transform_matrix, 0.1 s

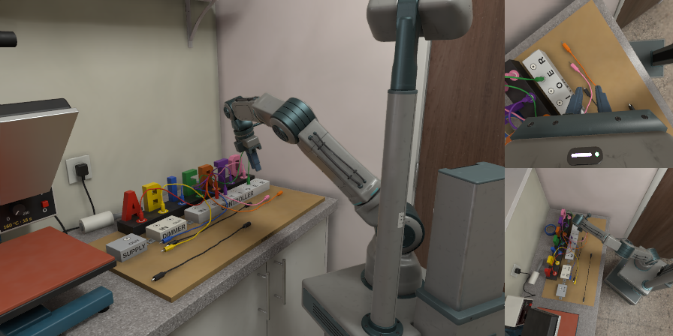R 593 170 172, 1 -30 -95, -100 -2 0, 24. Base. Camera -652 690 568, 89 -36 -29, -38 -92 -2
matrix: 0.023 -1.000 0.007 0.593 -0.953 -0.024 -0.302 0.170 0.303 0.000 -0.953 0.172; gripper: 0.024
base: 0.000 0.000 0.000

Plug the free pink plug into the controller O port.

matrix: 0.179 -0.979 0.093 0.599 -0.877 -0.202 -0.436 0.157 0.446 -0.004 -0.895 0.161
